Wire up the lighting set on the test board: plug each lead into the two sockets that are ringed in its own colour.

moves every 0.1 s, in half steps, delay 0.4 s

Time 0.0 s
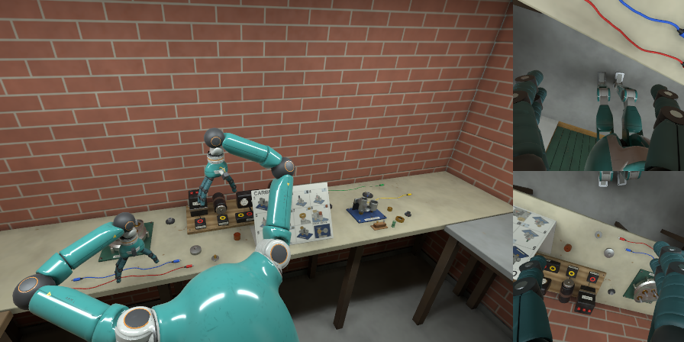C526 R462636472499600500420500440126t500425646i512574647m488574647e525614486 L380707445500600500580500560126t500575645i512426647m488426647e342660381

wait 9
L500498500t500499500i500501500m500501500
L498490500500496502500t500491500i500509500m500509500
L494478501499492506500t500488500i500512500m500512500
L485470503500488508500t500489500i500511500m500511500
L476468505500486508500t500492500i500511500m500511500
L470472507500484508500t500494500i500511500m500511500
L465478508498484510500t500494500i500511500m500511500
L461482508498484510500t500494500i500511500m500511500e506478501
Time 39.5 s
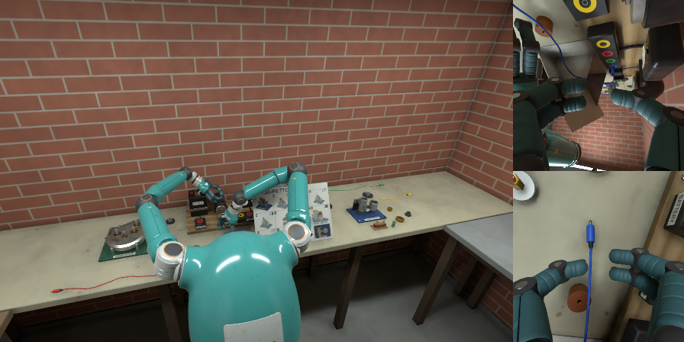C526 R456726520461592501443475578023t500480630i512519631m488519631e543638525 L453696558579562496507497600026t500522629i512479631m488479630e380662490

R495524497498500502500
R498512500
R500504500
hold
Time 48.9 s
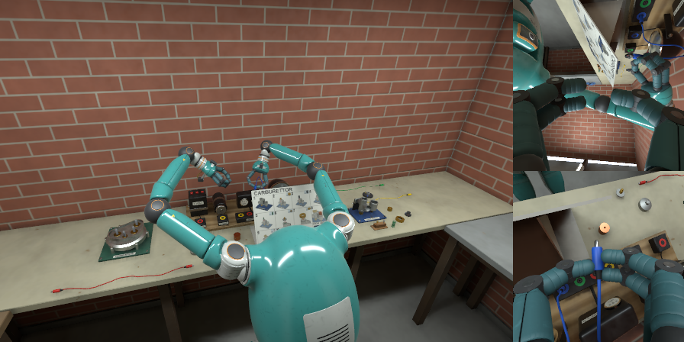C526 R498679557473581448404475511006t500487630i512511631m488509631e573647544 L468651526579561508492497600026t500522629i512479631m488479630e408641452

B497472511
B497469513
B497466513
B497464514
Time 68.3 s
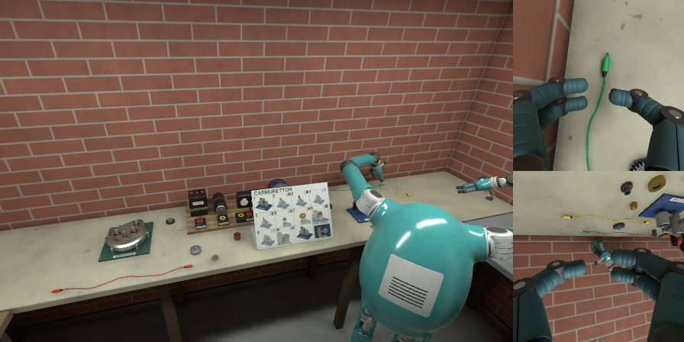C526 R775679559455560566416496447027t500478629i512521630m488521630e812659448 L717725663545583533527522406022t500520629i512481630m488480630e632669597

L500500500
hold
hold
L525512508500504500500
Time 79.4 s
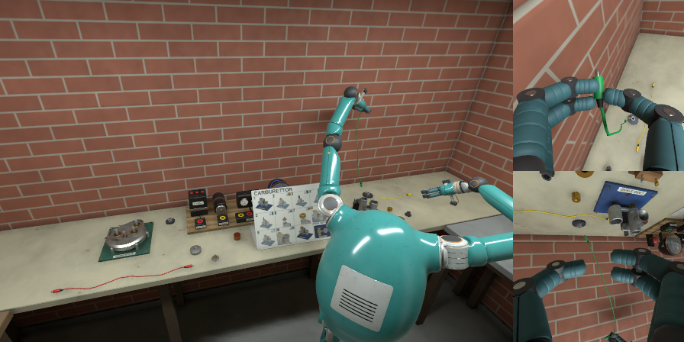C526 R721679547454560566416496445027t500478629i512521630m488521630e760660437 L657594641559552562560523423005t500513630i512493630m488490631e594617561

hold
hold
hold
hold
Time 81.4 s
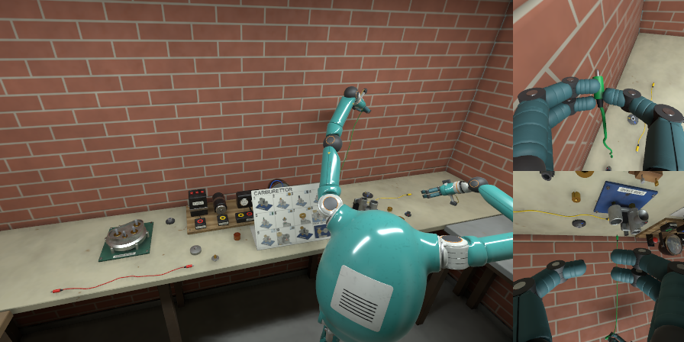C526 R721679547454560566416496445027t500478629i512521630m488521630e760660437 L657594641559552562560523423005t500513630i512493630m488490631e594617561

hold
hold
hold
Lm500503498
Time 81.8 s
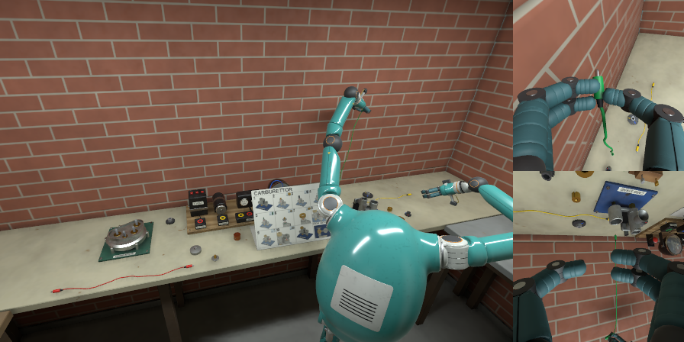C526 R721679547454560566416496445027t500478629i512521630m488521630e760660437 L657594641559552562560523423005t500513630i512493630m488490631e594617561

hold
hold
hold
hold
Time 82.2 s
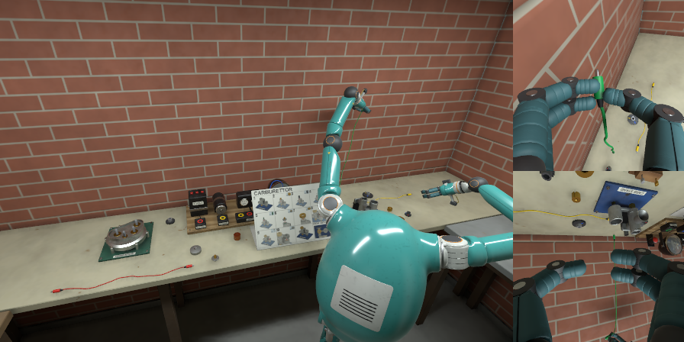C526 R721679547454560566416496445027t500478629i512521630m488521630e760660437 L657594641559552562560523423005t500513630i512493630m488490631e594617561

hold
hold
hold
hold
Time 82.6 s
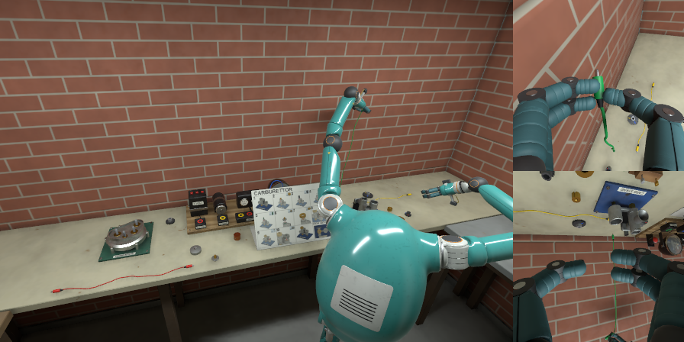C526 R721679547454560566416496445027t500478629i512521630m488521630e760660437 L657594641559552562560523423005t500513630i512493630m488490631e594617561

hold
hold
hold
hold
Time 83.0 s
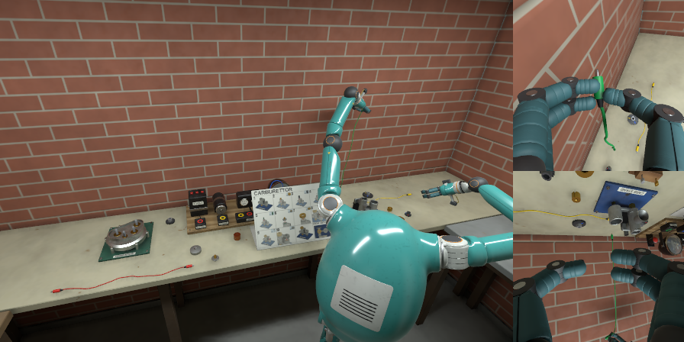C526 R721679547454560566416496445027t500478629i512521630m488521630e760660437 L657594641559552562560523423005t500513630i512493630m488490631e594617561

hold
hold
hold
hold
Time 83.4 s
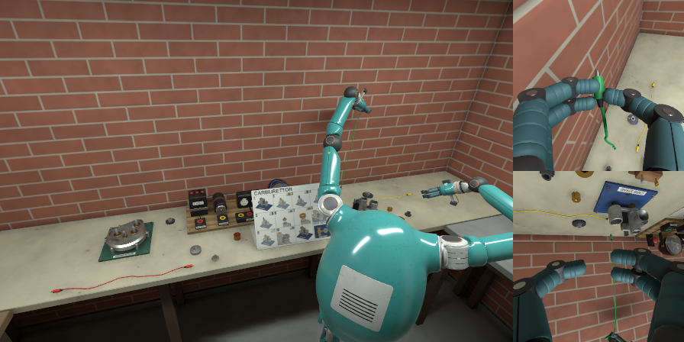C526 R721679547454560566416496445027t500478629i512521630m488521630e760660437 L657594641559552562560523423005t500513630i512493630m488490631e594617561

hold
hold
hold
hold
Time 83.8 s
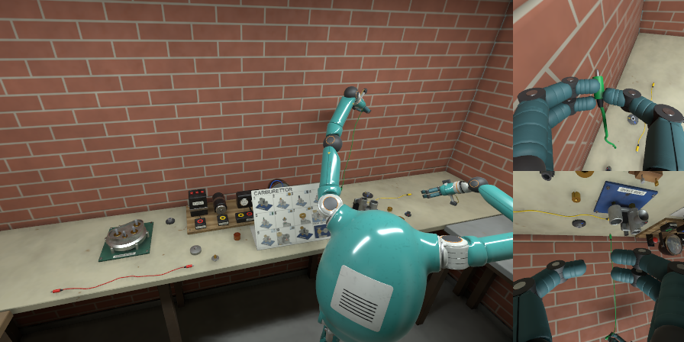C526 R721679547454560566416496445027t500478629i512521630m488521630e760660437 L657594641559552562560523423005t500513630i512493630m488490631e594617561

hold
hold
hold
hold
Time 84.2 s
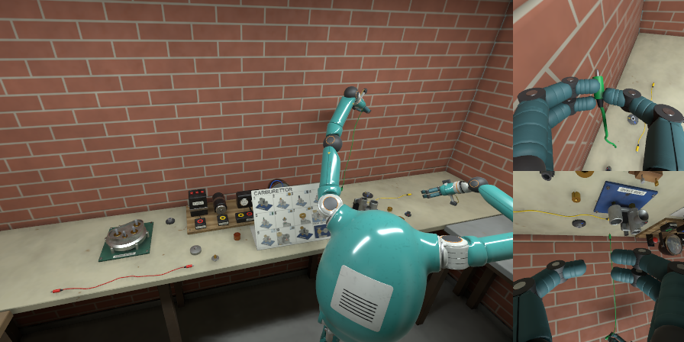C526 R721679547454560566416496445027t500478629i512521630m488521630e760660437 L657594641559552562560523423005t500513630i512493630m488490631e594617561

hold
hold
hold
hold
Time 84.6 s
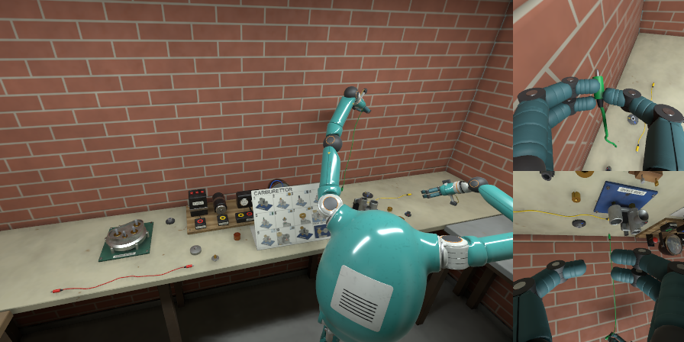C526 R721679547454560566416496445027t500478629i512521630m488521630e760660437 L657594641559552562560523423005t500513630i512493630m488490631e594617561

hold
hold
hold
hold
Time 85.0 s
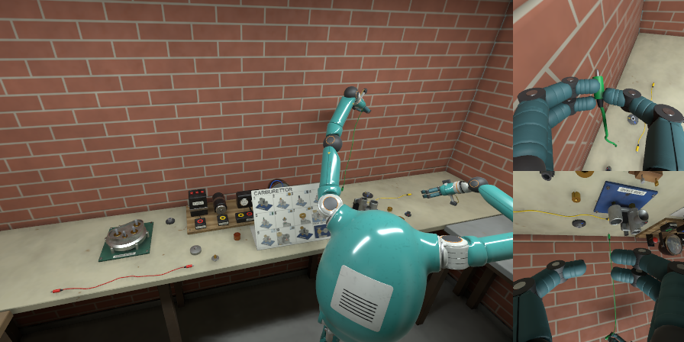C526 R721679547454560566416496445027t500478629i512521630m488521630e760660437 L657594641559552562560523423005t500513630i512493630m488490631e594617561

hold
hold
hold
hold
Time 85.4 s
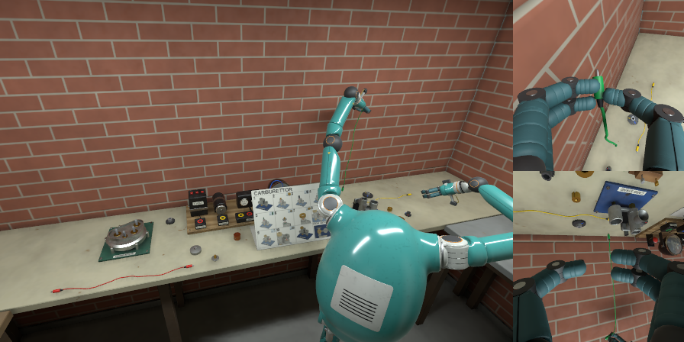C526 R721679547454560566416496445027t500478629i512521630m488521630e760660437 L657594641559552562560523423005t500513630i512493630m488490631e594617561

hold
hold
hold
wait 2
L515522499494502507500
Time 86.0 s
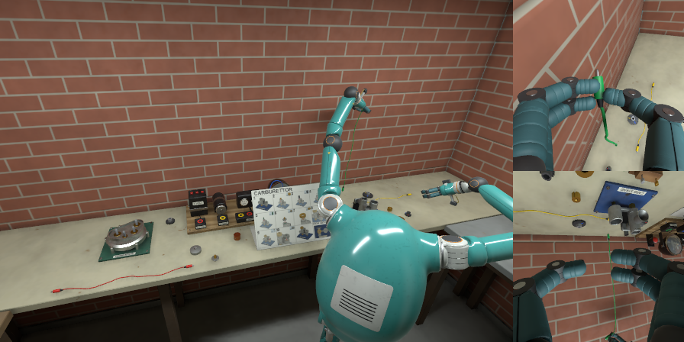C526 R721679547454560566416496445027t500478629i512521630m488521630e760660437 L657594641559552562560523423005t500513630i512493630m488490631e594617561

L529546498489504514500
L541568493483504521500
L540582487480504524500e576508481
L528584478480504526500e523522507
L510580474482504525500e469528536
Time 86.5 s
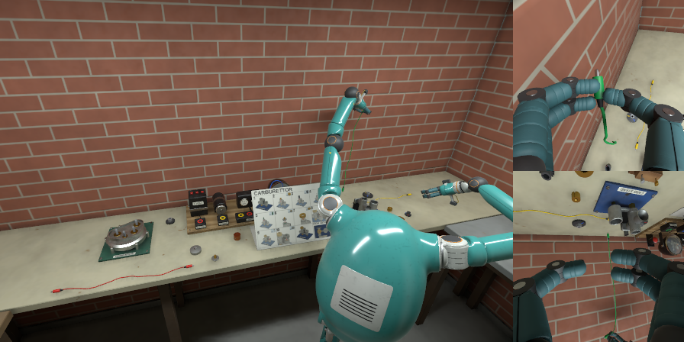C526 R721679547454560566416496446027t500478629i512521630m488521630e760660437 L659597641558556559558523422005t500513630i512493630m488490631e595617561

L489580467480504524500
L473580455480506526500
L461574446479506528500
L449570443479506530500
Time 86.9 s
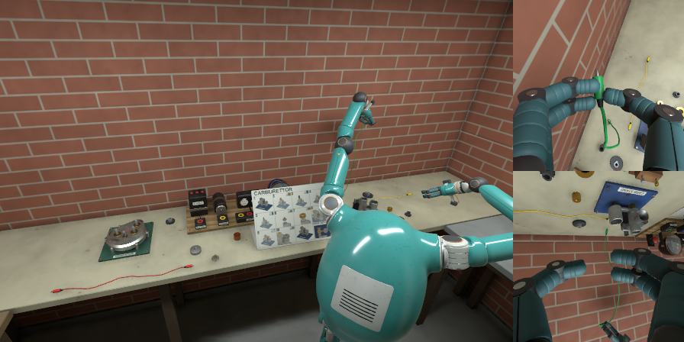C526 R721679547454560566416496446027t500478629i512521630m488521630e760660437 L666617636547574548551522417005t500513630i512493630m488490631e605621561

L439562443477506530500
L433556445477506530500
L430554447479506530500
L428552448479508530500e447500498
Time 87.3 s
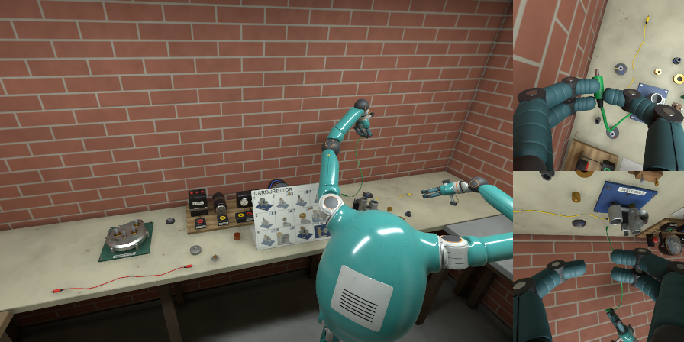C526 R721679547454560566416496445027t500478629i512521630m488521630e760660437 L659632627533587536545519413005t500513630i512493630m488490631e594625567

L427550450479506530500e447486488
L425548450481506530500e448486486
L425550452481506530500t500497498m500503499e452492487
L424552456479506530500e455498490
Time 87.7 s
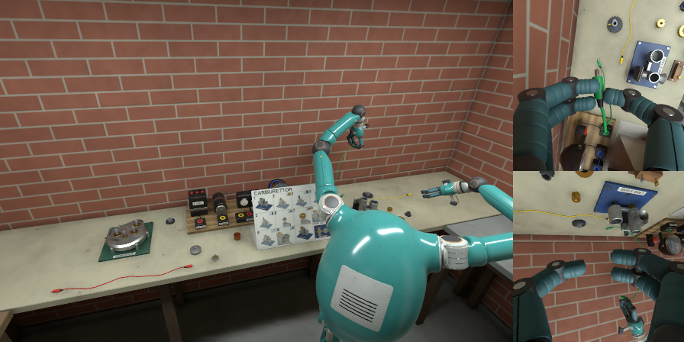C526 R721679547454560566416496445027t500478629i512521630m488521630e760660437 L642646614511597519536514408005t500513630i512493630m488490631e580629570

L424554458481506530500e459504493
L424554458481506530500e460500489
L425558460481506530500e464496486
L427558463483506531500i500499501e469492485
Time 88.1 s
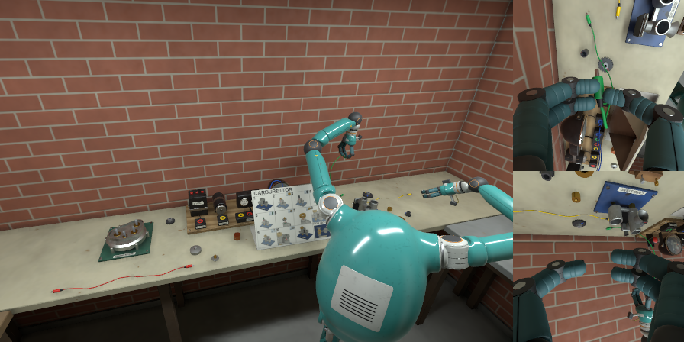C526 R721679547454560566416496445027t500478629i512521630m488521630e760660437 L625657604490599506529509405005t500513630i512493630m488490631e569627568

L428564465483506531500t500498498e474498490
L430566467483504531500e479504495
L431572472484504533500e484512500
L432574474484506533500m500504498e488516506
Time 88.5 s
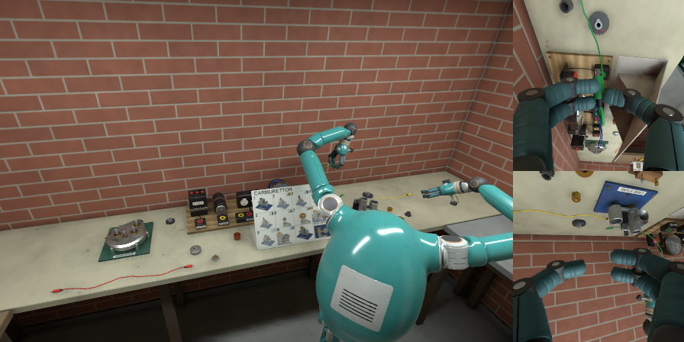C526 R721679547454560566416496445027t500478629i512521630m488521630e760660437 L607670595467594494524502403005t500513630i512493630m488490631e560626565

L436578475485506531500
L439582478485506531500t500497499
L442588483485506531500
L445590487487506532500m500504497
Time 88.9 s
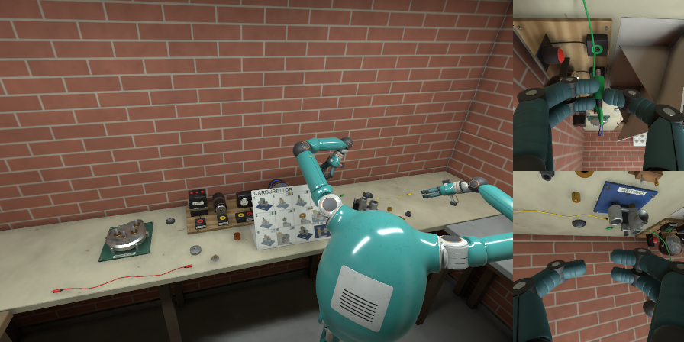C526 R721679547454560566416496445027t500478629i512521630m488521630e760660437 L591685588445582485520496402005t500513629i512493631m488490632e556629565

L455580490489504528500
L469560493491502521500e528522521
L481536496495502511500e520508511
L492516498499502504500e509504504
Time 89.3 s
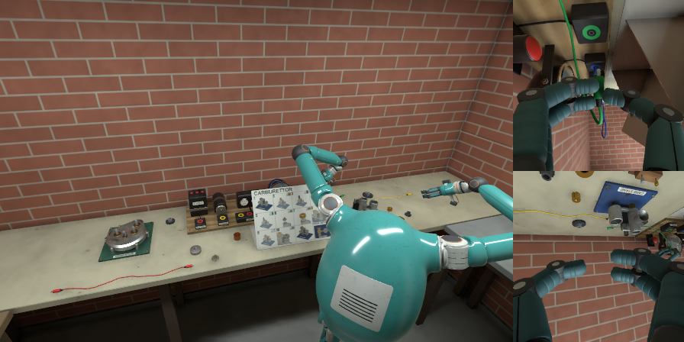C526 R721679547454560566416496446027t500478629i512521630m488521630e760660437 L578703584426564480518490402005t500513630i512493631m488489632e557635570

Lt500498498
L500498500500500500500
hold
hold
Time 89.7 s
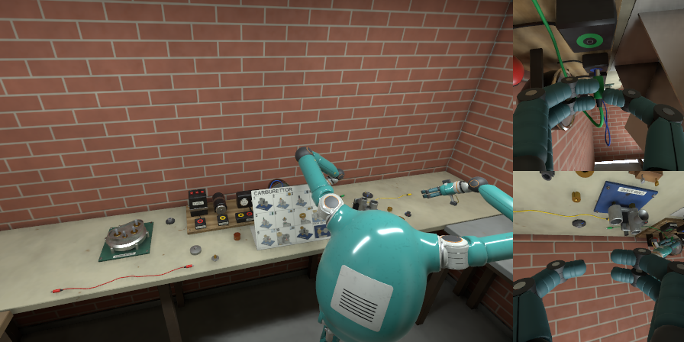C526 R721679547454560566416496445027t500478629i512521630m488521630e760660437 L573712583419555479517488402005t500513630i512493631m488489631e562638572

hold
L503516507506500499500i500501500
L506532512511500498500t500497499
L504534509
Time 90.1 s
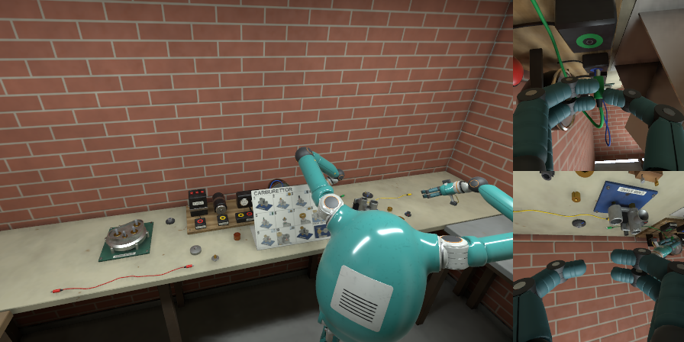C526 R721679547454560566416496445027t500478629i512521630m488521630e760660437 L573712583419555479517488402005t500513630i512493631m488490631e561638572

L502526502
L500520500502500498500
L500516500
L500512500
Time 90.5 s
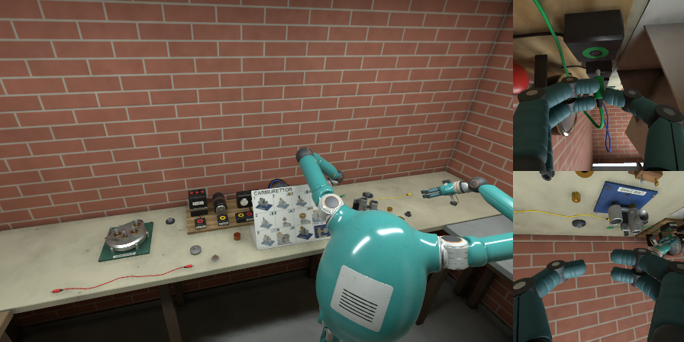C526 R721679547454560566416496446027t500478629i512521630m488521630e760660437 L574717585420557481517492402005t500513630i512493631m488490631e563640574

L500508500
Li500499500
L500502500
Lt500498499m500503499
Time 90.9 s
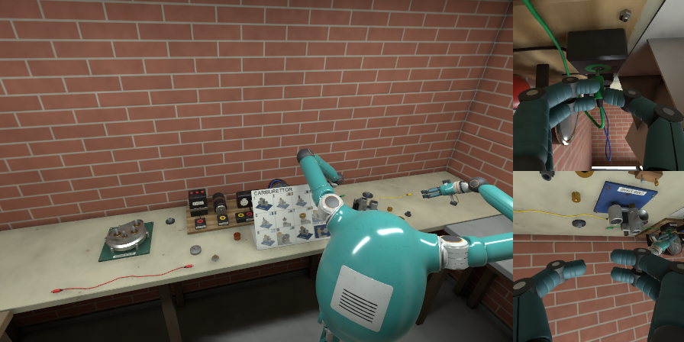C526 R721679547454560566416496446027t500478629i512521630m488521630e760660437 L574720585420557482517493402005t500513630i512493631m488490631e564641575

Li500500499
Lt500496498i500502499m500505498
L498502500t500492495i500504497m500508496
L498504500t500488492i500507496m500511494
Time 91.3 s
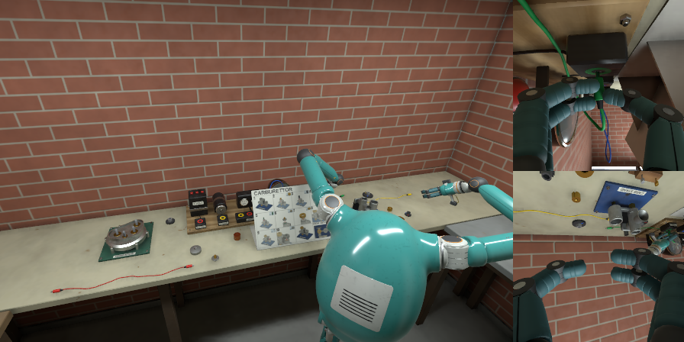C526 R721679547454560566416496445027t500478629i512521630m488521630e760660437 L574721585420557482517493402005t500513630i512493631m488490631e564642575

L498508500t500486490i500508495m500513492
L500512500m500514492
L502516500t500486491m500516492
L502516502m500517491
L500516502
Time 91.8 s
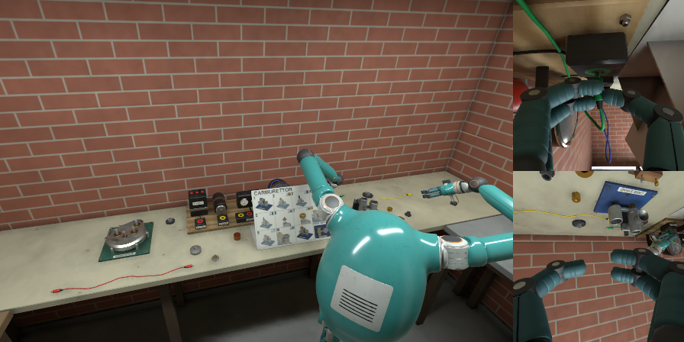C526 R721679547454560566416496445027t500478629i512521630m488521630e760660437 L573721585420557482517493402001t500512629i512499626m488489631e564642575

L496516501
L491516502
L491514502
L495516503
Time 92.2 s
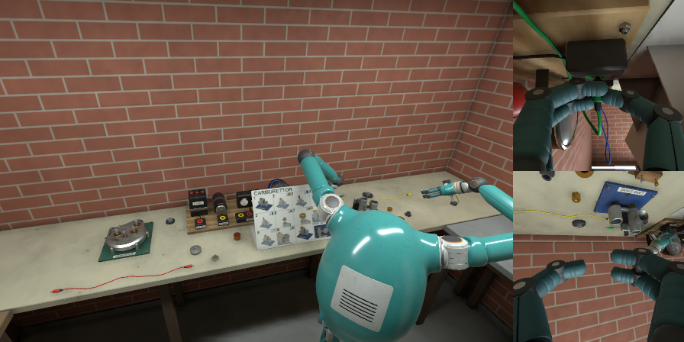C526 R721679547454560566416496446027t500478629i512521630m488521630e760660437 L574723585420557482517493402000t500511629i512501625m488489631e566643575

L497518503
L499516504i500502500m500514494
hold
hold
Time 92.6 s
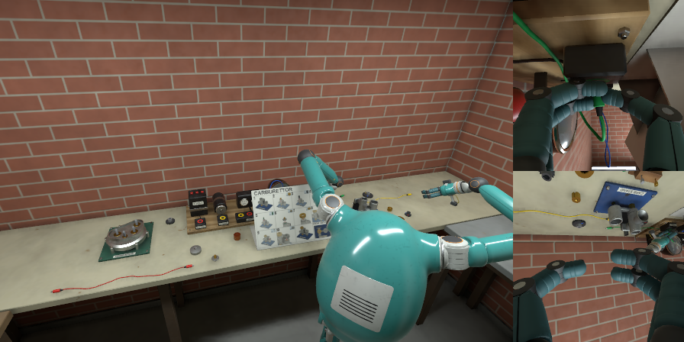C526 R721679546454560566416496445027t500478629i512521630m488521630e760660437 L573724584420557482517493402000t500511629i512501625m488490630e565643576

L500512502498500500500t500493496i500501499m500507497
L500508502t500500499i500500499m500501500
L500504502t500502500i500498500m500499500
L500500500500500500500t500503500i500496500m500497500
L498492500504496501500t500504500i500495501m500496500
L498484502506492499500t500507500i500485503m500492499e493490494
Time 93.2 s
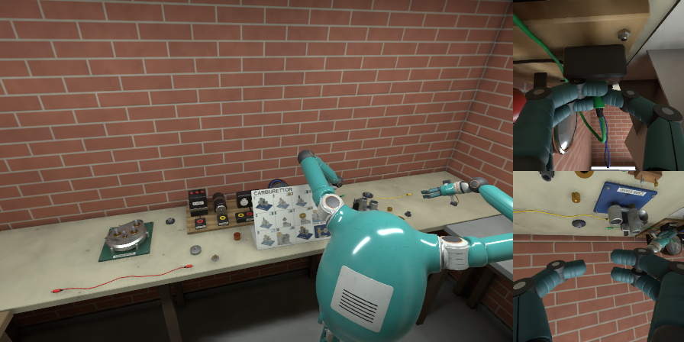C526 R721679547454560566416496445027t500478629i512521630m488521630e760660437 L573724584420557482517493402000t500512629i512501626m488489630e565643576

L496480501508490500500i500484504e490486491
L496482501508490500500i500486504m500496500e490486491
L496490499506492501500e493496496
Lt500501501
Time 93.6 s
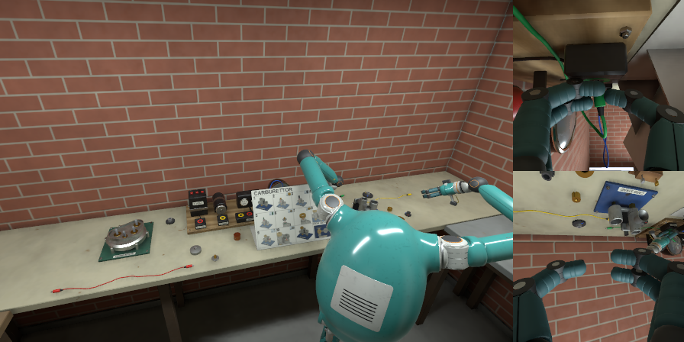C526 R721679547454560566416496446027t500478629i512521630m488521630e760660437 L573723584420558481519495402007t500516629i512497626m488486631e565643575

Li500498501
hold
Lt500494500i500504501m500504500
L500500498m500505500
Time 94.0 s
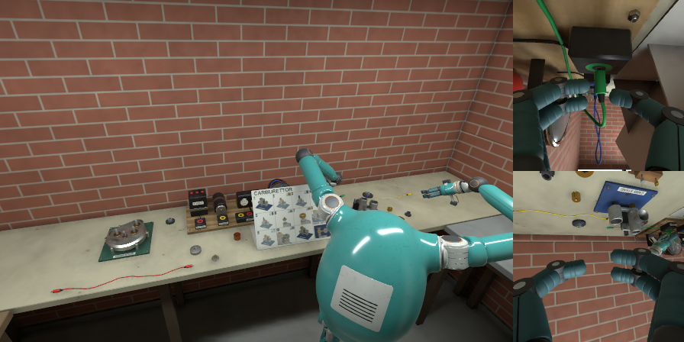C526 R721679547454560566416496445027t500478629i512521630m488521630e760660437 L572720584422559479526500403023t500521629i512482630m488480630e562641574

Li500505500m500505500
L502500498t500497500i500505500m500505500
Lt500497500i500505500m500505500
Lt500497500i500505500m500505500
Lt500497500i500505500m500505500
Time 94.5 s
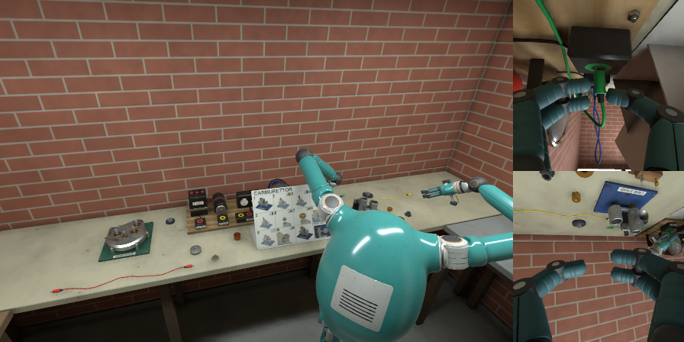C526 R721679547454560566416496445027t500478629i512521630m488521630e760660437 L573720584422559479526500403014t500516630i512485631m488485631e562641574

L498500502t500496500i500505500m500505500
L497500503t500501500i500500499m500505500
L498506502t500498498i500502499m500502499
L498512500t500492494i500505496m500506495
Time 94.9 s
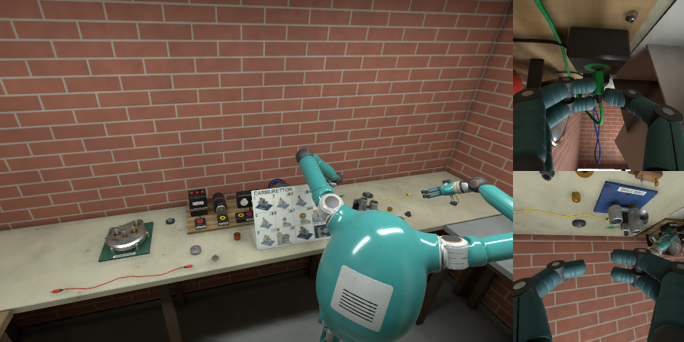C526 R721679547454560566416496445027t500478629i512521630m488521630e760660437 L573720584422559479526500403005t500513630i512490631m488490631e563641574

L500516500t500489493i500508496m500507495
L502518500t500491494i500505497m500507495
L502520500t500491495i500503499m500509496
L502522500t500490494i500502499m500511495
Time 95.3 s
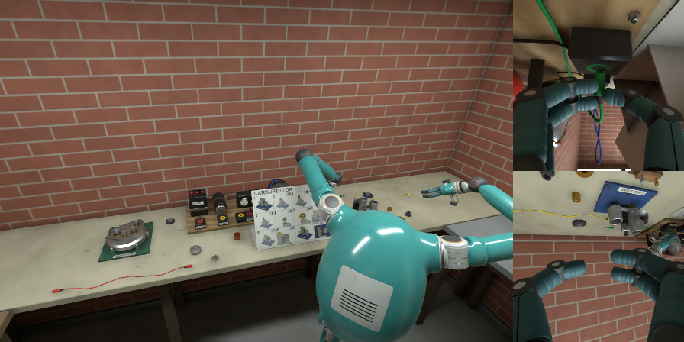C526 R721679547454560566416496445027t500478629i512521630m488521630e760660437 L572721584421558479526500403004t500513630i512493630m488491631e563641574

L502524500t500489493i500503498m500512495
L500520502t500488492i500503498m500513495
hold
L493518503
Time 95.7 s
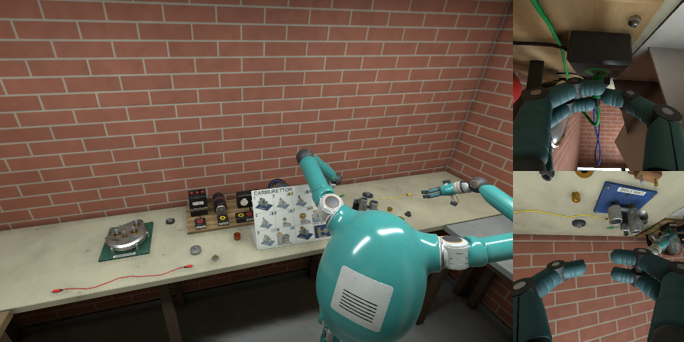C526 R721679546454560566416496446027t500478629i512521630m488521630e760660437 L573722584421558480525500403000t500511629i512499627m488489629e564642575

L492518500
L490518498
L492518498e489512502
L495518497e485516503
L494518499
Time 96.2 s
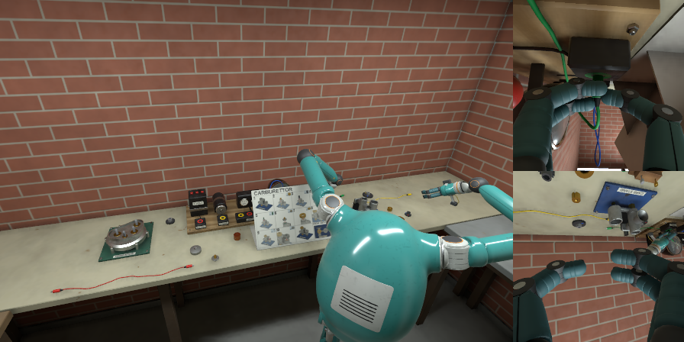C526 R721679546454560566416496446027t500478629i512521630m488521630e760660437 L573722585421558480525500403000t500511629i512500626m488489629e564642575

hold
L494518501
hold
hold
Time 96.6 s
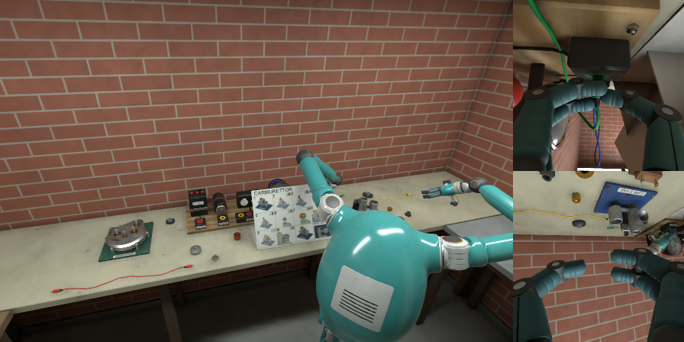C526 R721679547454560566416496446027t500478629i512521630m488521630e760659437 L573722584421558480525501403000t500511628i512500626m488488629e563644575

L496514501t500494496i500501499m500507498
L498508502t500501500i500501500m500501500
L498504500t500502500i500498500m500499500
L500498500t500503500i500497500m500497500
L506492501t500504500i500495500m500495501
L510484502t500507500i500487502m500491501
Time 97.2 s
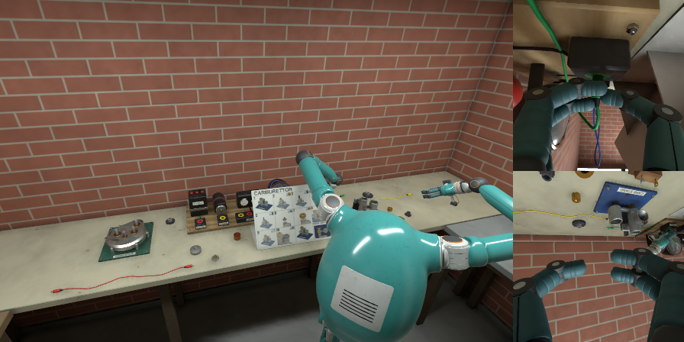C526 R721679547454560566416496445027t500478629i512521630m488521630e760660437 L573722584421558480525500403000t500511629i512500626m488489629e563644575

L514474503t500508501i500484504m500492502
L519468504i500486504m500495502
L533464510i500491503m500498501
L542466512
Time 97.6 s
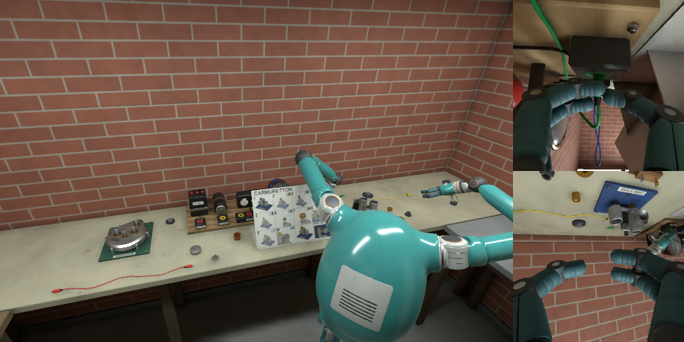C526 R721679547454560566416496445027t500478629i512521630m488521630e760659437 L574722585422559479526500403005t500514629i512498626m488487628e562644575

L531478507i500497501
hold
hold
hold
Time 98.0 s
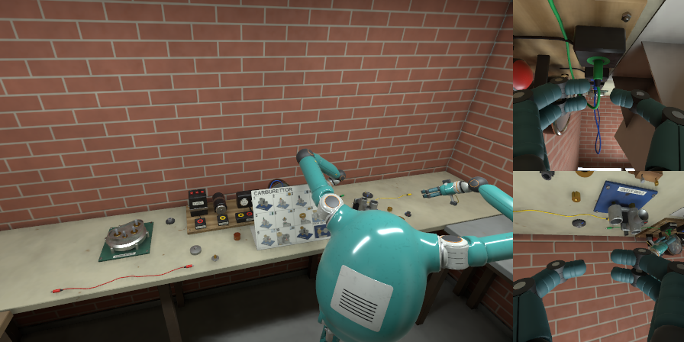C526 R721679547454560566416496446027t500478629i512521630m488521630e760659437 L579714586422559479526500403024t500522629i512481630m488479630e566641575

hold
hold
L499472504t500498500i500501500m500501500
L498440508e489474485
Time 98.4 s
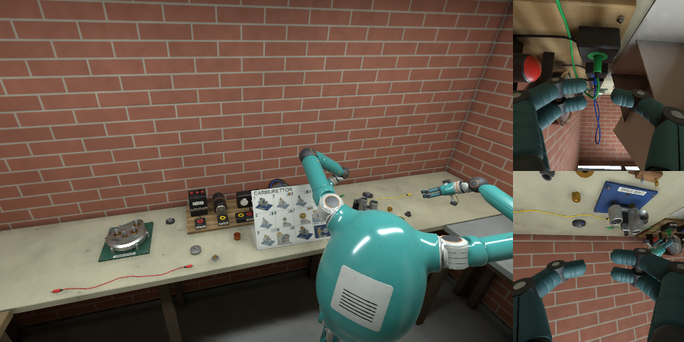C526 R721679547454560566416496445027t500478629i512521630m488521630e760659437 L582712587422559479526500403026t500522630i512479631m488479630e567640575

L498426508t500499500e497454477
L496434507e506446473
L499458504e508462481
hold
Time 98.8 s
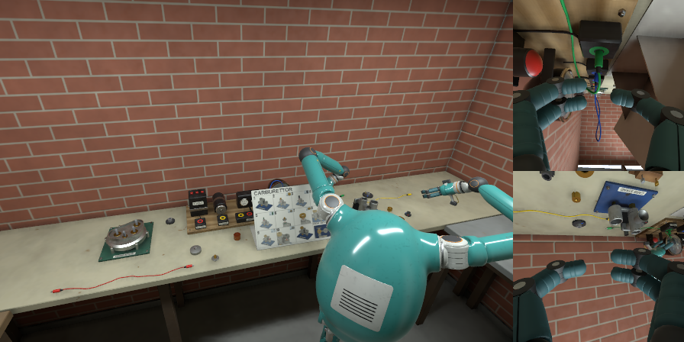C526 R721679547454560566416496445027t500478629i512521630m488521630e760660437 L582706588422559479526500403024t500521630i512480631m488480630e566638573

hold
hold
hold
L500500500
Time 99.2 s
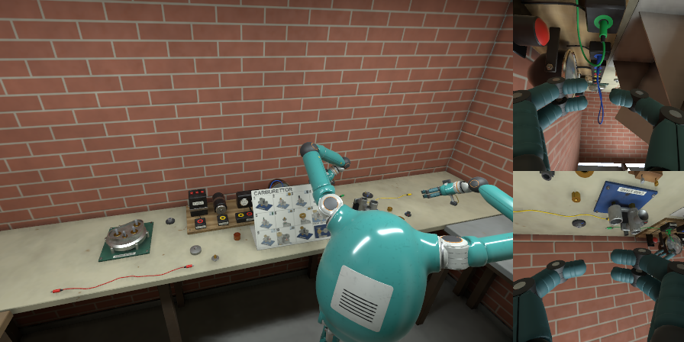C526 R721679547454560566416496446027t500478629i512521630m488521630e760659437 L582696588422559479526500403023t500521630i512480631m488480630e567630570

B502498503
B506493510
B512486521
B518479531
B524474539
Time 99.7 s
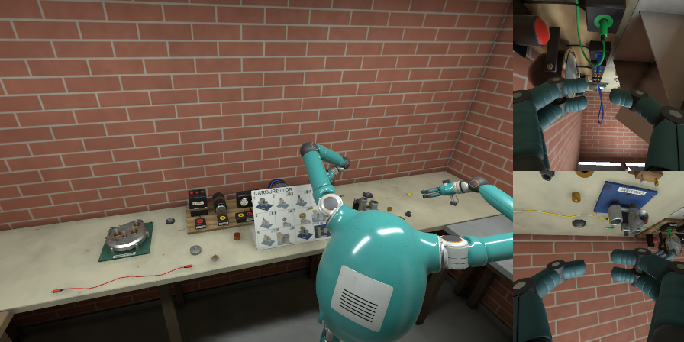C526 R721679547454560566416496445027t500478629i512521630m488521630e760660437 L581696588422559479526500403023t500521630i512480631m488480630e567630570

B527470545
B529468548
B529468548
B527470545
